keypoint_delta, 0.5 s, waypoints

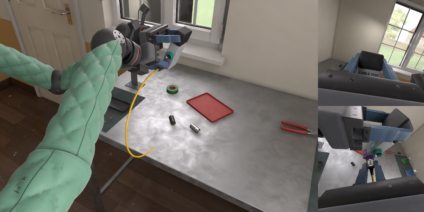R 7 371 707, 64 55 54, 77 -51 -39, 20. L 69 288 748, 86 -18 -47, -49 -7 -87, 60. Camera 1578, 0 60 80, 100 0 0

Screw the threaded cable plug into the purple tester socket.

R558498467405476557375534568 L500500499505501509495499492
